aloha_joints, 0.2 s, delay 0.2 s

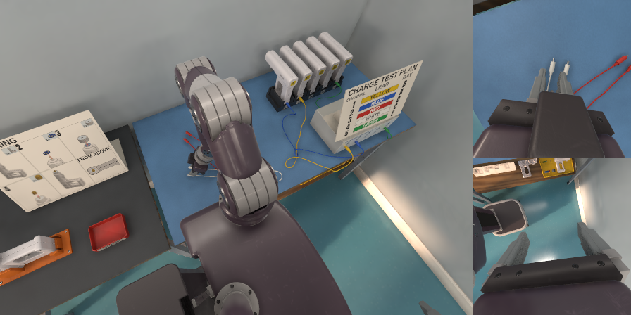R joints 14 -17 5 145 37 38 51, 302 -166 452, 32 29 -90, 95 -11 30, 94. L joints 88 46 54 91 47 -32 18, -18 479 72, -38 20 -91, 48 88 -1, 25. Torso joints 856. Base. Head 63 63. Camera -32 58 932, 21 40 -89, 89 -45 0
[1.544, 0.806, 0.942, 1.592, 0.813, -0.553, 0.320, 0.27, 0.251, -0.289, 0.079, 2.539, 0.639, 0.655, 0.897, 1.00, 0.856, 0.000, 0.000, 0.000, 1.100, 1.099]

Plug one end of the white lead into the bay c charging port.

[1.569, 0.920, 0.934, 1.487, 0.788, -0.557, 0.310, 0.27, 0.251, -0.289, 0.078, 2.539, 0.639, 0.655, 0.898, 1.00, 0.856, 0.000, 0.000, 0.000, 1.100, 1.099]
